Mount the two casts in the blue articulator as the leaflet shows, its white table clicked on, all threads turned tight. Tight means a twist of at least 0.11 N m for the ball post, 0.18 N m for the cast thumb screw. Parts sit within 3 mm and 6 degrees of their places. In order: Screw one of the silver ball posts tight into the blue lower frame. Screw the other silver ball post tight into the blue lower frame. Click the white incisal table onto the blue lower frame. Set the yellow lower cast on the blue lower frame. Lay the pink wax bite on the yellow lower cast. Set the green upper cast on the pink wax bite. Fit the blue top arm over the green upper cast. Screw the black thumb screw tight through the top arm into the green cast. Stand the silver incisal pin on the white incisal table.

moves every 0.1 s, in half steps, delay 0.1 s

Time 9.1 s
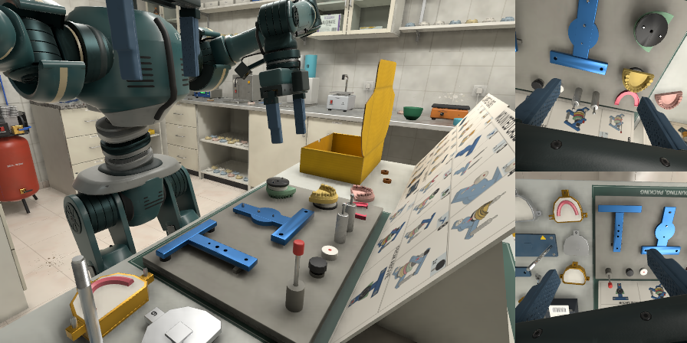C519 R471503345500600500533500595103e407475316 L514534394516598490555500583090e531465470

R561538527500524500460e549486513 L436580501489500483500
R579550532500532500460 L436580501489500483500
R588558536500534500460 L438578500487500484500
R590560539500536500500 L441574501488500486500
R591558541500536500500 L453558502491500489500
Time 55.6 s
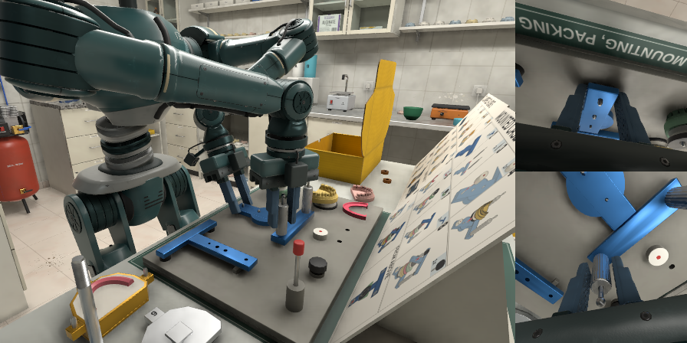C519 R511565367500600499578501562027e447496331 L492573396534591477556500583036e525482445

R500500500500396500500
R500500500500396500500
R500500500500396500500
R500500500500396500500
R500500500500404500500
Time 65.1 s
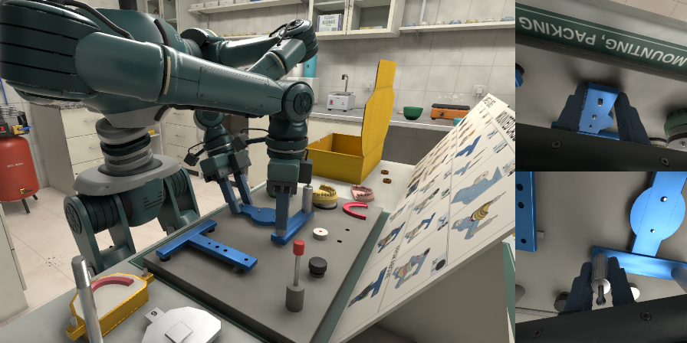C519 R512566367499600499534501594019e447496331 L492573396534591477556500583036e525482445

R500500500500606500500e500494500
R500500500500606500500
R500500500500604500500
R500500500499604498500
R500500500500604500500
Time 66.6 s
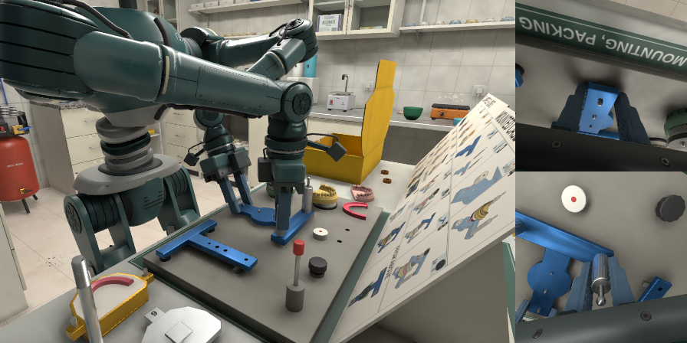C519 R511566367500600499489499401019e447496331 L492573396534591477556500583036e525482445

R500500500500604500500
R500500500500606500500
R500500500500606500500
R500500500500606500500
R500500500500604500500
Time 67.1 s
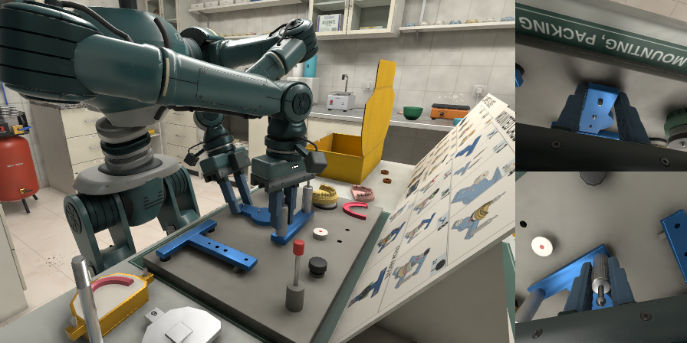C519 R511566367500600499412499452019e447497331 L492573396534591477556500583036e525482445

R500500500500604500500
R500500500500604500500e500494500
R500500500500604500500
R500500500500604500500
R500500500500598500500
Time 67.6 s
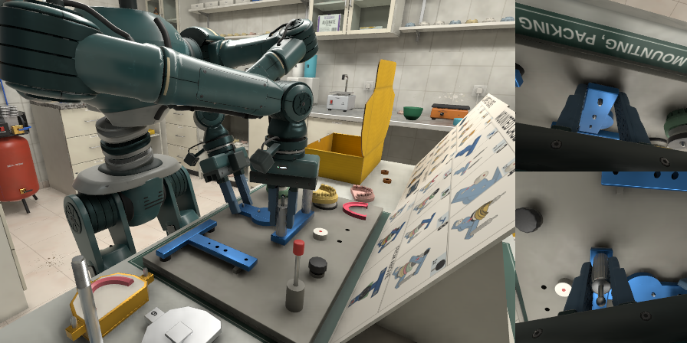C519 R512566367500600499411500545019e447497331 L492573396534591477556500583036e525482445

R500500500500562500500
R500500500500524500500
hold
hold
R500500500500500500510
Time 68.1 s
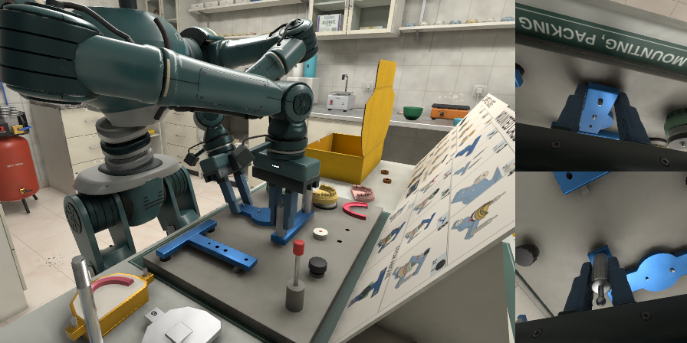C519 R512566367499600499426500568019e447497331 L492573396534591477556500583036e525482445

R500500500500500500508
hold
hold
R500500500500478500500
R500500500500438500500
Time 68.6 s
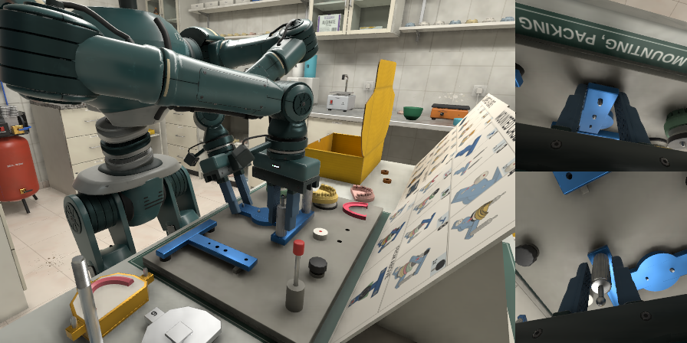C519 R512566367499600499425500567027e447497331 L492573396534591477556500583036e525482445

R500500500500408500500
R500500500500398500500
R500500500500398500500
R500500500500400500500
R500500500500398500500
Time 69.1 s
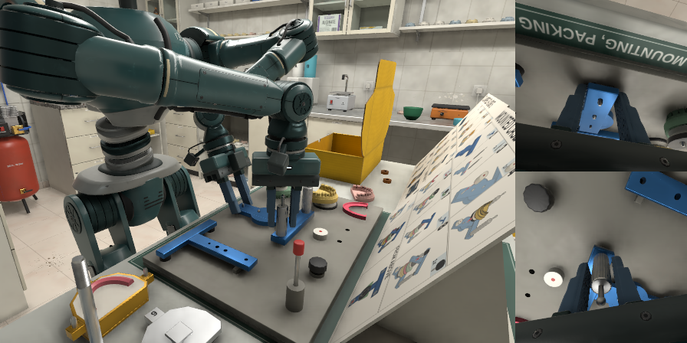C519 R512566367500600499401500488027e447497331 L492573396534591477556500583036e525482445

R500500500500398500500
R500500500500398500500
R500500500500398500500e500494500
R500500500500398500500
R500500500500398500500
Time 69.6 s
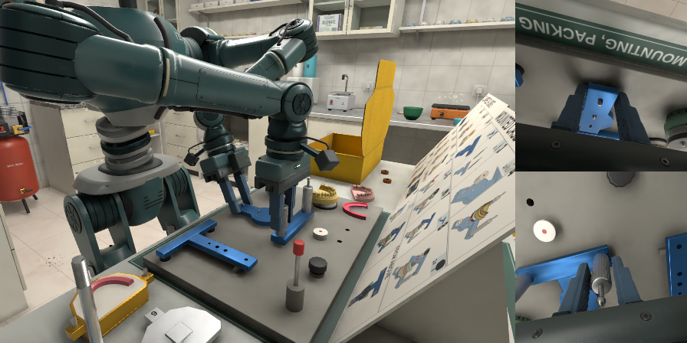C519 R512566367500600499459499409027e447496331 L492573396534591477556500583036e525482445

R500502500500398500500
R500500500500398500500
R500500500500398500500
R500500500500398500500
R500500500500398500500
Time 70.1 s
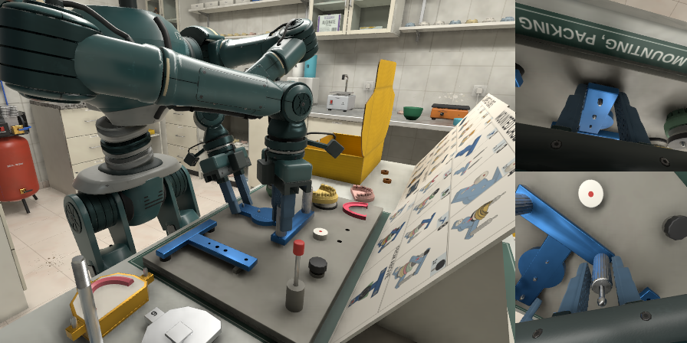C519 R511566367500600499550499414027e447497331 L492573396534591477556500583036e525482445

R500500500500398500500
R500500500500420500500
R500500500500462500500
R500500500500490500500
hold
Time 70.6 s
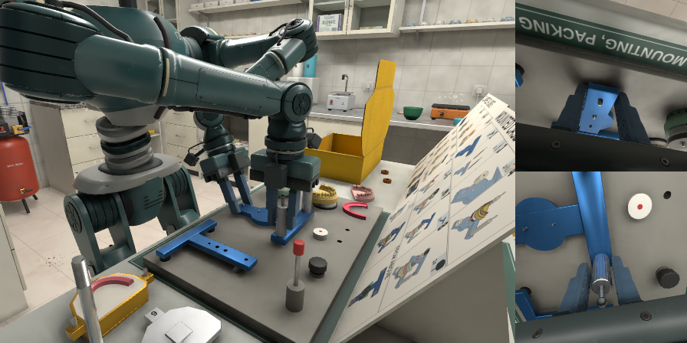C519 R511566367500600499588500453027e447497331 L492573396534591477556500583036e525482445

R500500500500500500487
hold
hold
R500500500
hold
R500500500500500500493
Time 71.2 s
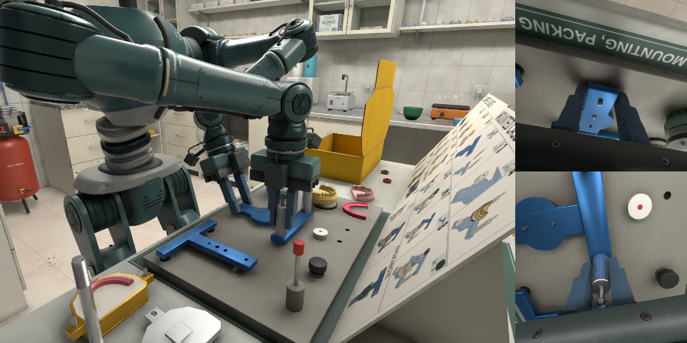C519 R512566367500600499588500453019e447497331 L492573396534591477556500583036e525482445

R500500500500522500504
R500500500500562500500e504494502
R500500500500592500500
R500500500500600500500
R500500500500600500500
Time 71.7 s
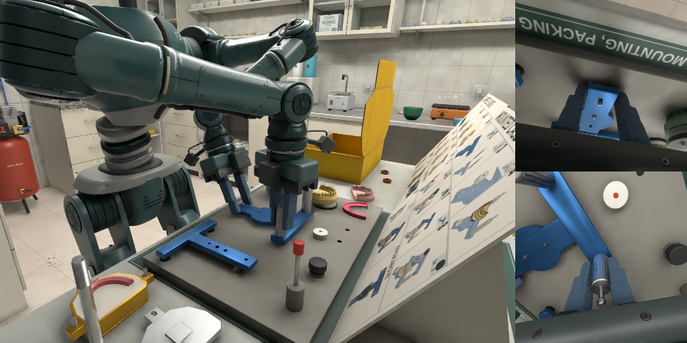C519 R512566367500600499556499417019e447496331 L492573396534591477556500583036e525482445

R500500500500600500500
R500500500500602500500
R500500500500602500500
R500500500500600500500
R500500500500600500500e500498500
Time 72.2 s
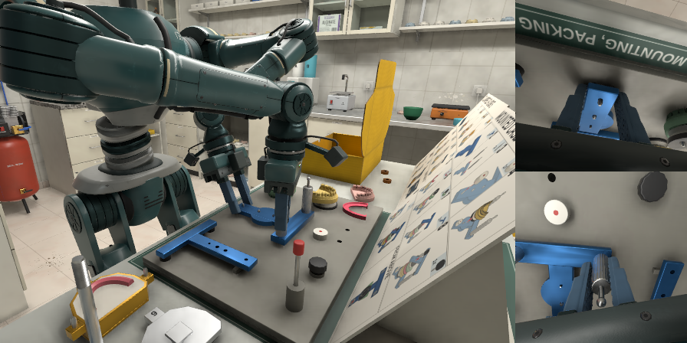C519 R512566367500600499459499409019e447497331 L492573396534591477556500583036e525482445

R500500500500600500500
R500500500500602500500
R500500500500602500500
R500500500500602500500
R500500500500580500500
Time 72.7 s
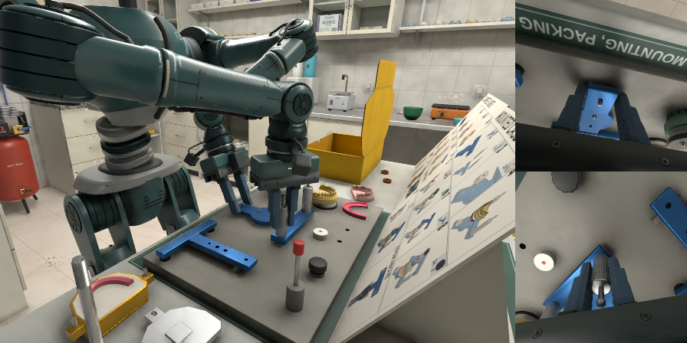C519 R511566367500600499402499478020e447497331 L492573396534591477556500583036e525482445

R501500502500540500500
hold
hold
R501500502500500500510 L500500500500500500514
R501500502500500500508
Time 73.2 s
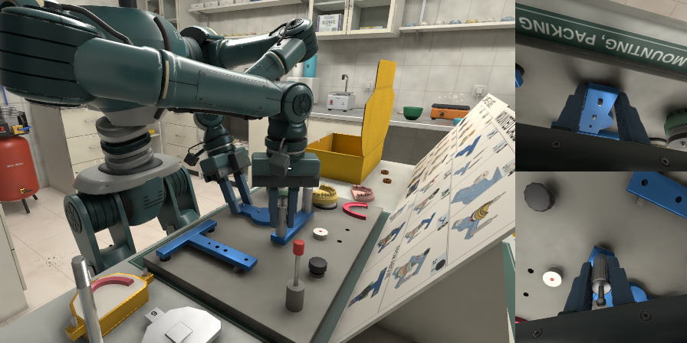C519 R511566367500600499400500495020e447498331 L492573396534591477556500583037e525482445

R500500500
hold
hold
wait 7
L503480501
L507462503500498500500
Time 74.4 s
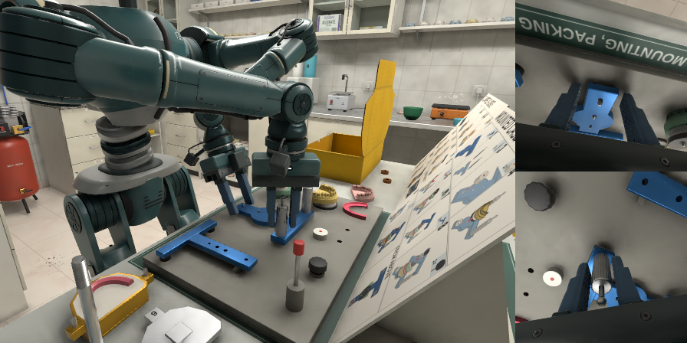C519 R512566367500600499400500495027e447498331 L492573396534591477556500583050e525481445

L518456510501488504500
L529462519500476507522
L541466526501468509500
L548470529502466511500
L549476530502466511500
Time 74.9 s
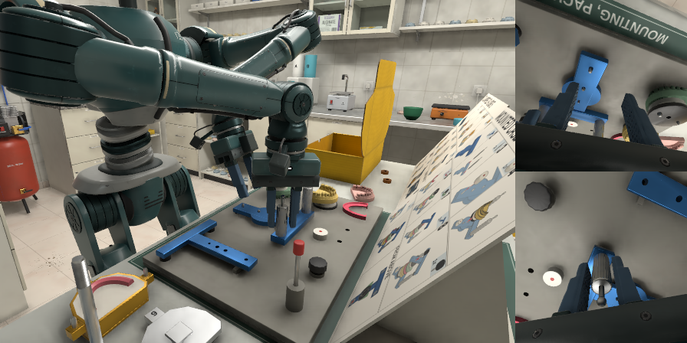C519 R512566367500600499400500495027e447498331 L499562400533593484540502592063e529475457

L549480530502466513500
L547486531502466513500
L546492530501468516500
L546496530501468516500
L546496530499468517500
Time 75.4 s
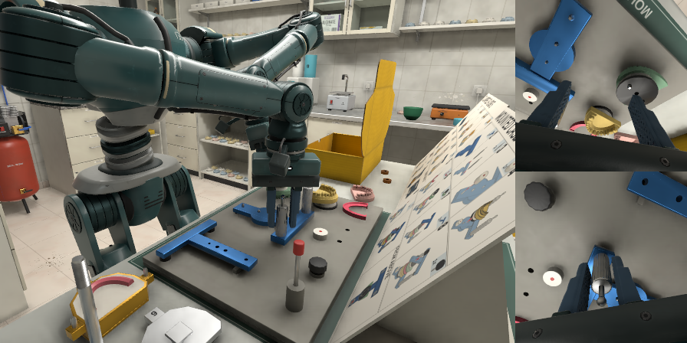C519 R511566367500600499400500495027e447498331 L512558408524597493509504599072e534475473

L545496528499468517500e506502553
Re500494500 L545496528501468516500
L545496528501468516500
R500500500500494500500 L546496530500468514500
R500502500500454500500 L543498529500470514500
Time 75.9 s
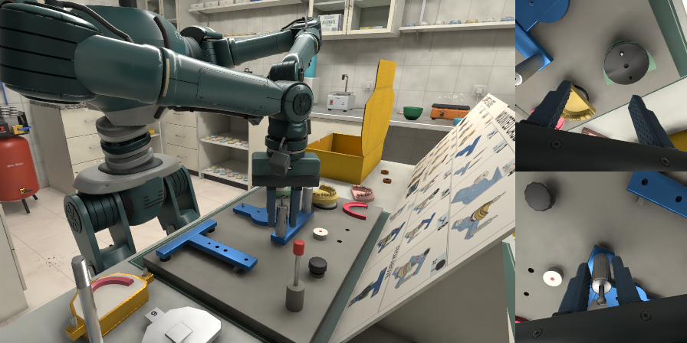C519 R511566367500600499400500495027e447497331 L524557415510600498478504598072e536476486

R500500500500412500500 L538496525500472514500
R500500500500394500500 L529496519500478512500
R500500500500390500500 L522498512500476507500
R500500500500388500500 L511498505499446503500
R500500500500388500500 L504500502500410500500
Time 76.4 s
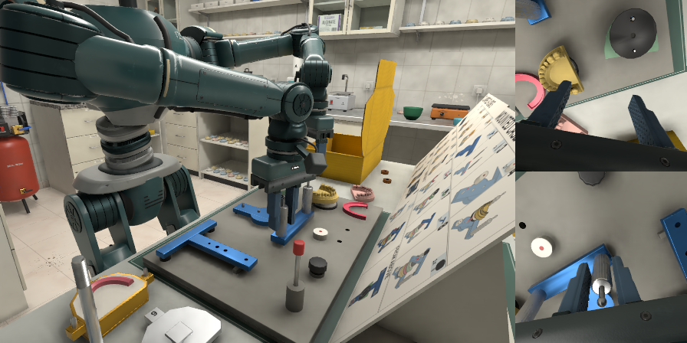C519 R512566367500600499429499430027e447497331 L532556420500600499457501591072e536478492

R500500500500388500500 L500500500500392500500e497492499
R500500500500388500500e500496500 L500500500500390500500
R500498500500388500500 L500498500500388500500
R500498500500388500500 L502498499500388500500
R500502500500388500500 L500502500500388500500
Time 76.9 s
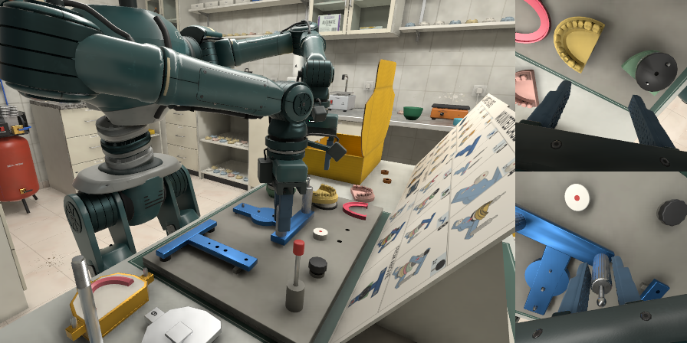C519 R512566367500600499534499406027e447497331 L532556420500600499400500509072e536476492

R500500500500388500500 L500500500500390500500e496490498
R500500500500388500500e500498500 L499500498500390500500
R500498500500388500500 L499500498500388500500
R500500500500388500500 L500500500500388500500
R500502500500388500500 L500500500500388500500e496490498
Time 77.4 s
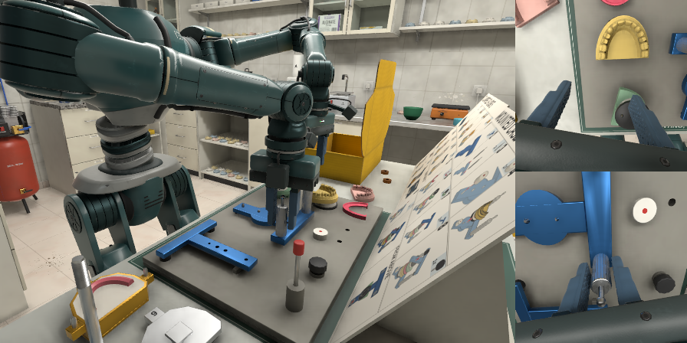C519 R512566367500600499598500482027e447496331 L533556420500600500441499419072e535473491

R500500500500390500500 L500500500500390500500
R500498500500388500500 L498500501500388500500
R500498500500388500500e501492502 L498500501500388500500e496484493
R500498500501396502500 L500500500501388502500
R500480500500434500500 L502498499500390500500e501504502
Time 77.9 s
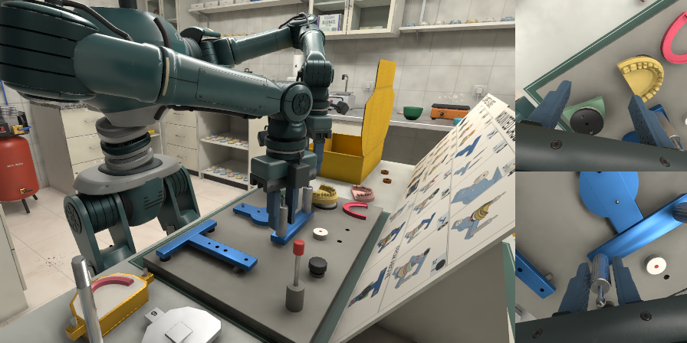C519 R512566367500600499567500575027e447496331 L532556420500600499540500408072e534470489

R500456500500476500500 L500500500500396500500
R503424501 L498502501500434500500
R509412503500498500500 L500500500500476500500
R537444509500488500500
R566496517500476500518
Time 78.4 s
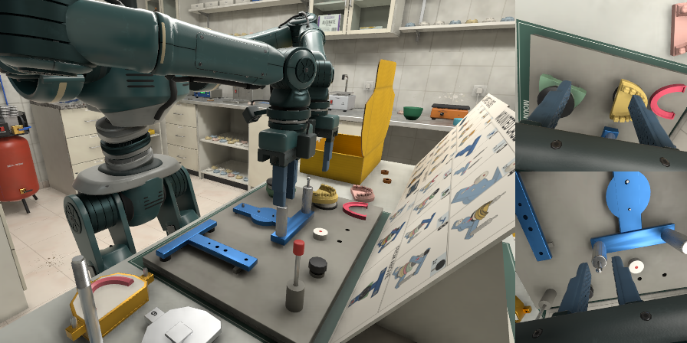C519 R513550368500600499549500587027e449488332 L532556420500600500585500447072e534471490

R575544520500474500500
R568568515500478500500
R550564510500484500500
R533548507499490498500
R517526503499494498500
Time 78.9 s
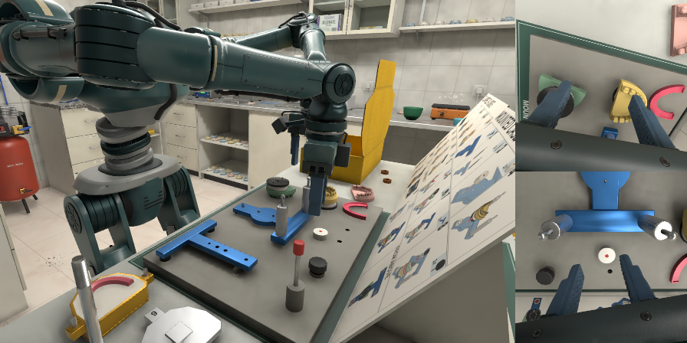C519 R529561372499600500532500595045e460497345 L533556420499600500585500447072e534471490

R506510501
hold
hold
R500516500
R500530500
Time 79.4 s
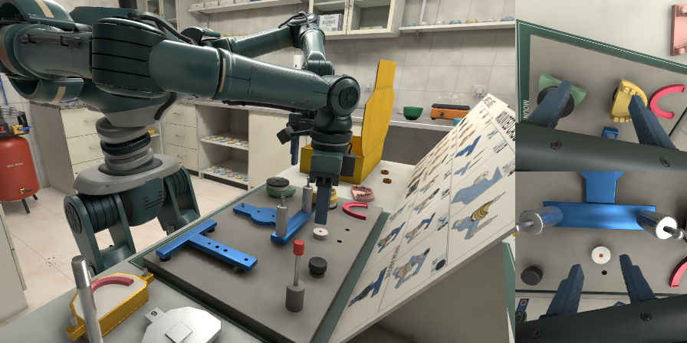C519 R531564372500600500530500595045e461497346 L532556420499600500585500447072e534471490

R500538500
R500538500
R500532500
R500526500
R500514500
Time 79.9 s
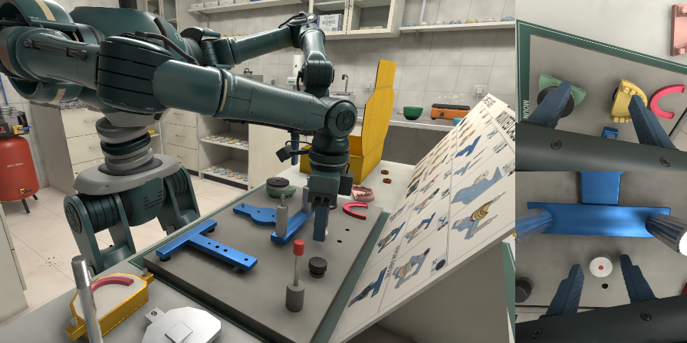C519 R531573372500600500530500595045e461503348 L532556420499600500585500447072e534471490

hold
hold
R500500500500502500460
R500500500500502500460
R500500500500500500460
R500500500500500500465
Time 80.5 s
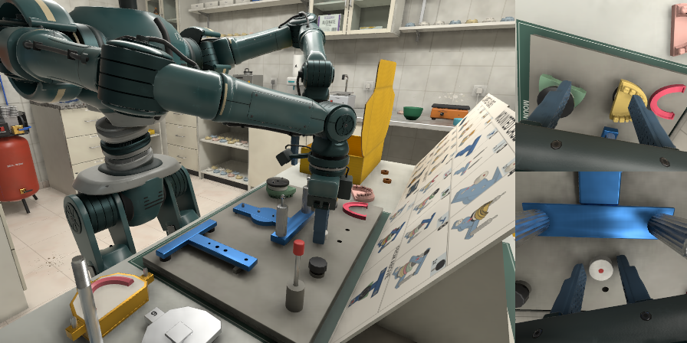C519 R531574372500600500531500595035e461503348 L533556420499600500585500447072e534471490

hold
hold
R500496500
R500482500
R500466500
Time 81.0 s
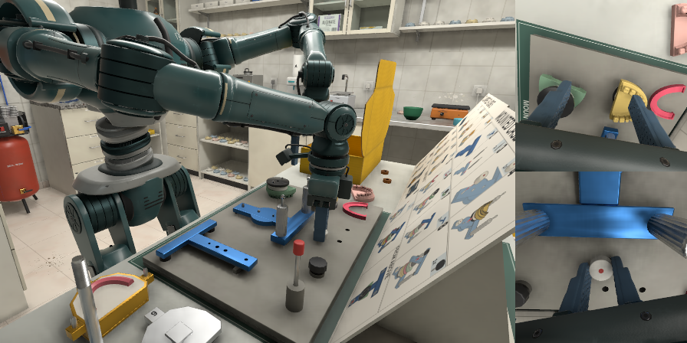C519 R531573372500600500531500595026e461503348 L533556420499600500585500447072e534471490

R500458500
R500462500
R500476500
hold
hold
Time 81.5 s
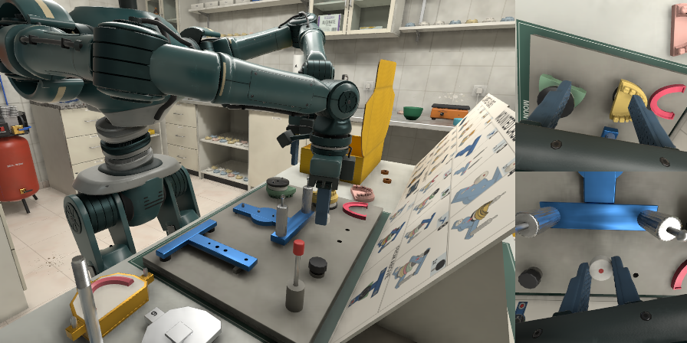C519 R531565372500600500531500595026e461498346 L532556420499600500585500447072e534471490

hold
R482498512
R462496525
R437492539
R419488551
R409488558e474478467
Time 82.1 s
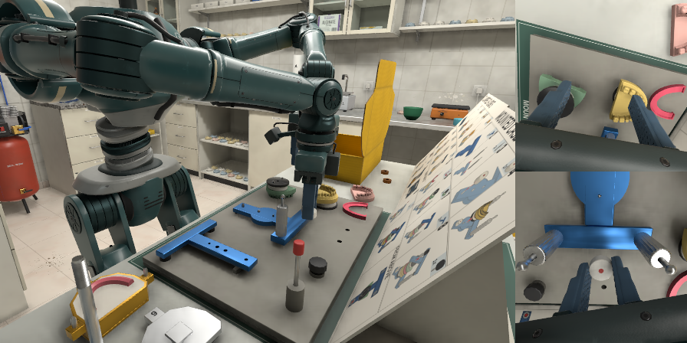C519 R523564377500600499531500595026e457497341 L533556420499600500585500447072e534471490

R405488560
R407488559
R414488554
R430490543
R452494532
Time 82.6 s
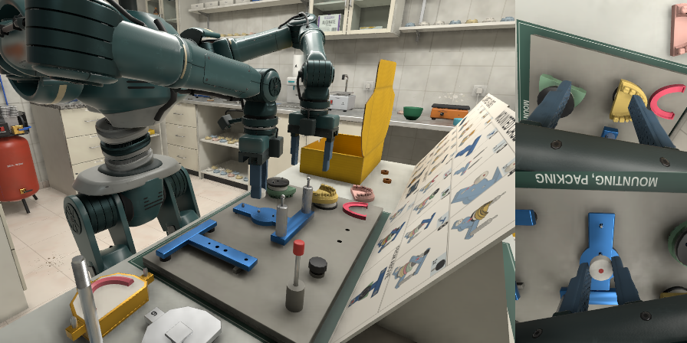C519 R497561393501600499531500595026e451492334 L532556420499600500585500447072e534471490

R477498515
R493500504
hold
R501500502
R501502502
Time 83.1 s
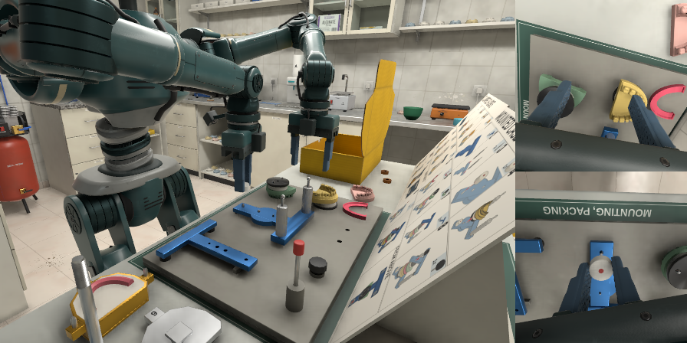C519 R492560396500600500531500595026e451492334 L533556420499600500585500447072e534471490

R500514500
R500528500
R500534500
R500530500
R500524500
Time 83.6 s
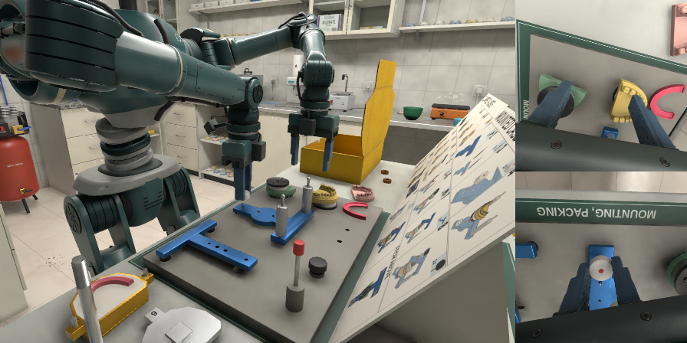C519 R492566396500600500531500595026e451495335 L533556420499600500585500447072e534471490

R500518500
R500516500
R500516500
R500510500
hold
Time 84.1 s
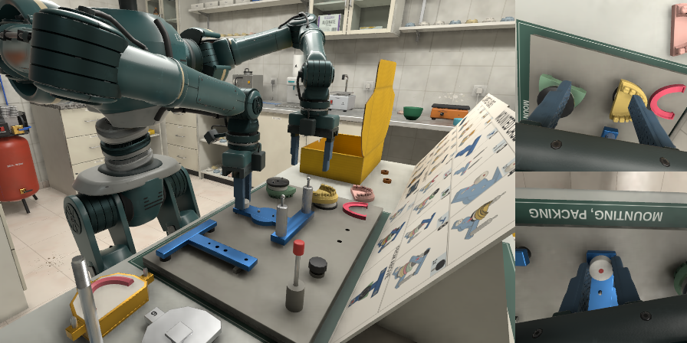C519 R492570396500600500531500595026e452498335 L532556420499600500585500447072e534471490

hold
R500506500
R500510500
R500514500
R500516500
R500516500
R500514500
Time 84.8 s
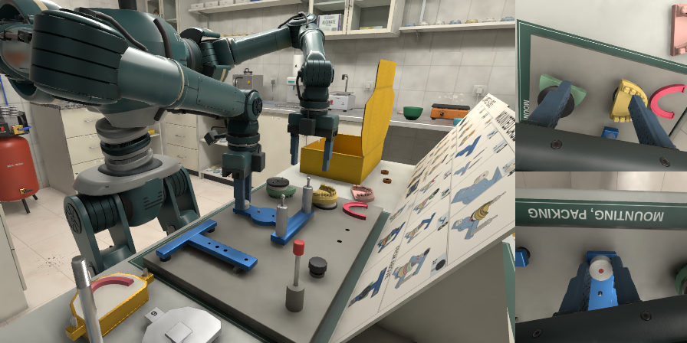C519 R492571396500600499531501595026e452498335 L532556420500600500585500447072e534471490

R500510500
R500506500 L502500499
R500500500
R500494500
hold
hold
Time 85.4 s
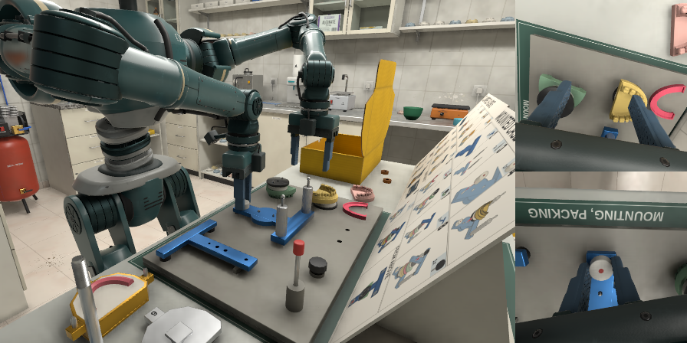C519 R492571396500600500531500595026e452498335 L533556420499600500585500447072e534471490

hold
R498500501498500501510
R498502501
R500502500
hold
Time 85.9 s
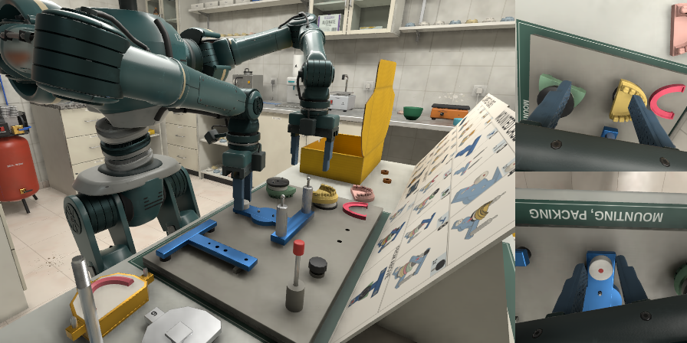C519 R492570396499600499531501595036e452498335 L533556420499600500585500447072e534471490

R500502500
hold
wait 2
R497480495 L509504485
R492462488502502499509 L517506467
R480464473502516499500 L526510449
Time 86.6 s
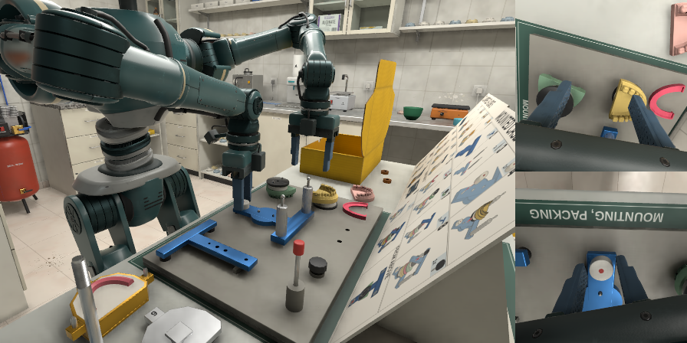C519 R492569396499600499531501595036e452497335 L533556419499600500585500447072e534471489

R464476456500530500500 L534512442
R455484446500536500500 L531512449
R450488442500538500500 L521508462
R448488439498540501500 L511504481
R448488439498540501500
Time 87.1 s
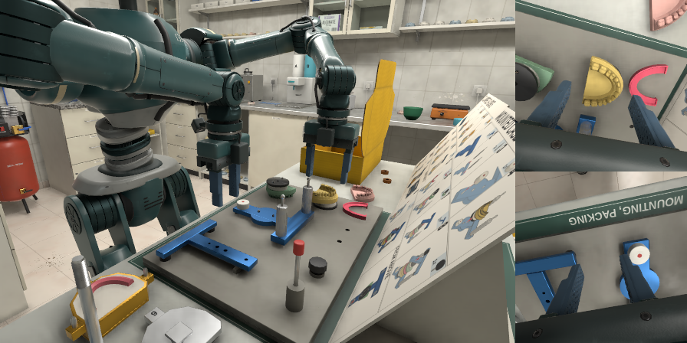C519 R483563384500600500553500584045e439493325 L540559406499600500585501447072e535476476

R450490439500538500500e421488463 L500500500
R449490438500538500500e417490468
R449488438501540502500e416488474
R449490440499538503500e413496476
R452490441498536501500e415498484
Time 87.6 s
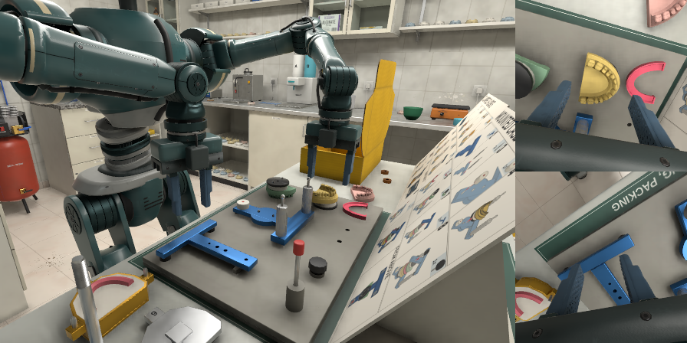C519 R469559368500600499580500559045e417491315 L541559405499600499585500447072e535476476

R454490444500536500500e414498489
R464490456500528500500
R475494469498526501500
R487498484498556501500
R497500495500590500500
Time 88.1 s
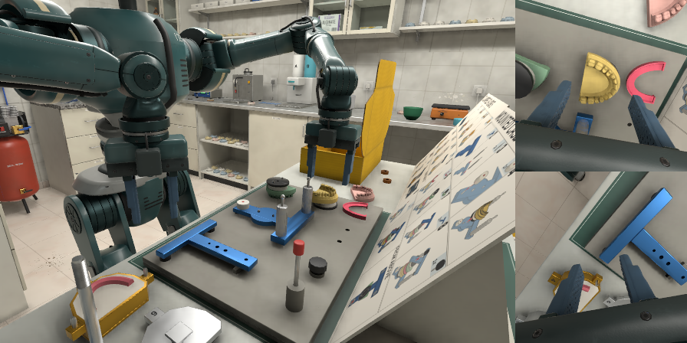C519 R458557354500600499596500528045e396490313 L541559406500600499585500447072e535476476

R500500500500608500500
R500500500500612500500e503498501
R500500500500612500500
R500500500500610500500
R500502500500612500500
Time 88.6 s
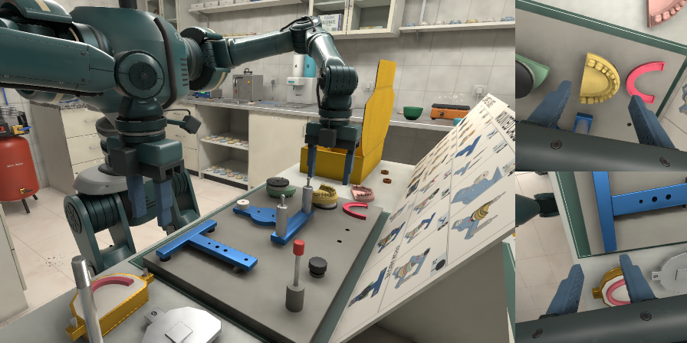C519 R458557354500600499576500435045e396491313 L541559406500600499585500447072e535475475

R500500500500612500500e500498500
R500500500500612500500
R501500502500612500500
R500500500500612500500
R500500500500606500500
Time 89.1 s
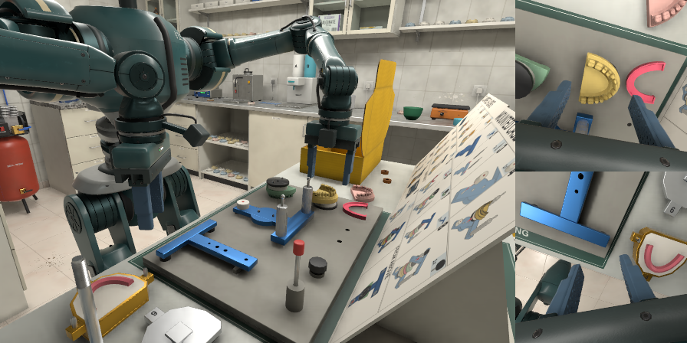C519 R458557354499600499494499400045e396492313 L541559406500600499585500447072e535475475

R500500500500566500500
R500500500500524500500
Re503492501 Le500502500
hold
hold
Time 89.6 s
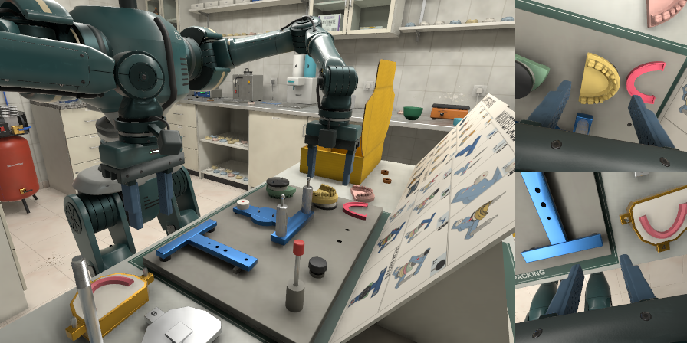C519 R458557354499600500446499416045e396492313 L541559406500600500585500447072e535475475

L500516500
L500532500
L500542500
L502540499
L500536500
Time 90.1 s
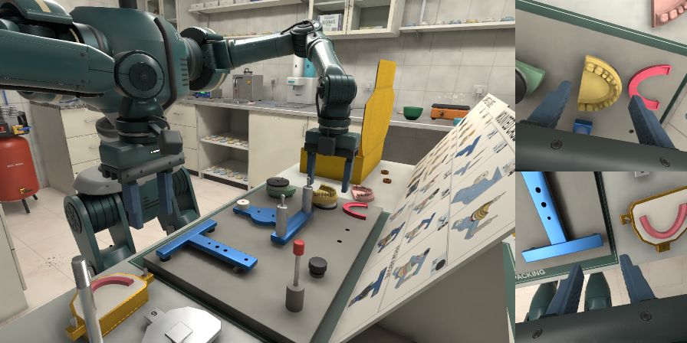C519 R458557354499600500446499416045e396491313 L541565406499600500585500447072e535480474

L500526500
L500514500
L500504500
hold
L500500500498500501460
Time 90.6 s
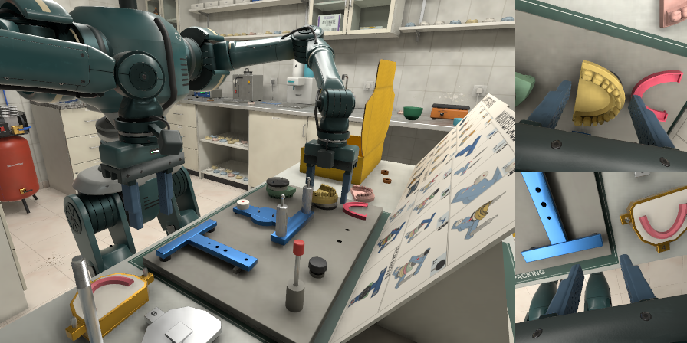C519 R458557354499600500446499416045e396492313 L541570405499600499584500447072e536482473

L500500500498500501460
L500500500500500500460
L500500500500500500460
L500500500500500500490
L500500500500500500490
